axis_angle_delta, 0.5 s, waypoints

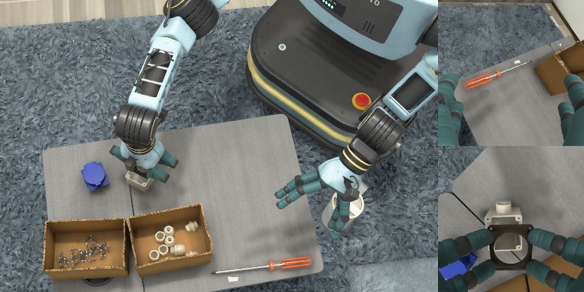R 619 -160 338, -1 1 -100, -16 99 1, 31, tips 19 -24 109, 19 24 109, -19 24 109, -19 -24 109. L 516 186 425, 75 -8 -66, 24 -89 38, 112, tips 19 66 131, 19 -66 131, -19 -66 131, -19 66 131. Camera 933 213 1632, -32 -20 -93, -61 79 5

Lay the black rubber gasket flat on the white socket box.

right position: 1.1 -1.1 -0.5; rotation: -0.14 -0.42 0.89 1.2; gripper: 2.8; thumb: 0.0 0.1 0.0; index: 0.0 -0.2 -0.1; middle: 0.0 -0.2 -0.1; ring: 0.0 0.2 -0.1
left position: 0.0 0.0 0.0; rotation: -0.92 0.11 -0.37 0.1
